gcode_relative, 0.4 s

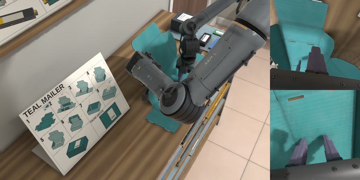R 334 -47 880, -1 0 -100, -100 1 1, 40. L 367 173 967, -1 -36 -93, 100 -2 0, 0. Base. Camera -25 941 1872, 38 -58 -72, -84 -55 -1

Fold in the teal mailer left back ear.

T1 G91 G1 X0.4 Y0.0 Z-15.7
T2 G91 G1 X69.0 Y9.8 Z-35.8 A-11.1 B2.8 C-1.9 S0.3
